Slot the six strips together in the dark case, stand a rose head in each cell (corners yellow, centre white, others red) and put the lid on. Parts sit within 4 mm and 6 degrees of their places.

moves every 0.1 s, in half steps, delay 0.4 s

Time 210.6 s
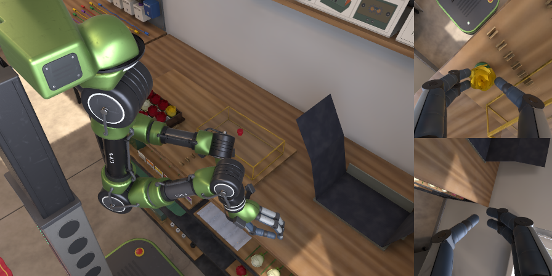C545 R538727388576562480560421484012t500485646i512514646m488514647e431716418 L505771476499600501507499600041t500529645i512471647m488472646e422703481

hold
L496500501
L489486506
L479472517
L458458538
L434456561
L411460584500498500500
L394468597
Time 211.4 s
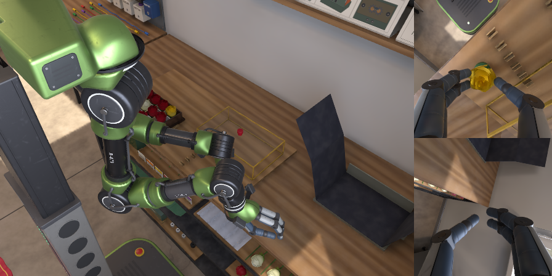C545 R538727388576562480560421484012t500485646i512514646m488514647e431716418 L505771477500600500507500600039t500528645i512471647m488473646e422703481

L387474606
L385478608
L385478608
L385478606
L385478606
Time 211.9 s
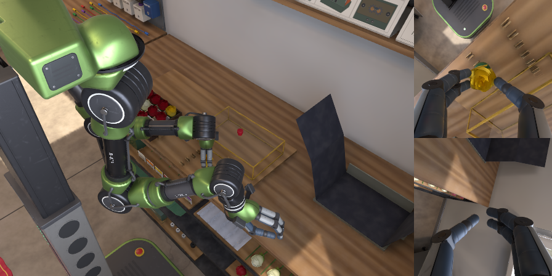C545 R538727388576562480560421484012t500485646i512514646m488514647e431716418 L490763492500600500506500600039t500528645i512471647m488473646e406711488

L387478608502498500500
L385478608
L387478608
L387480606
L387482604
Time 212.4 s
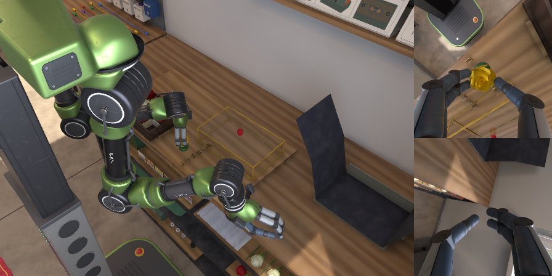C545 R538727388576562480560421484012t500485646i512514646m488514647e431716418 L466758515500600500506500600039t500528645i512471647m488473646e382717495

L397490596502498500500
L408498585
L434512563
L458520540
L479518519
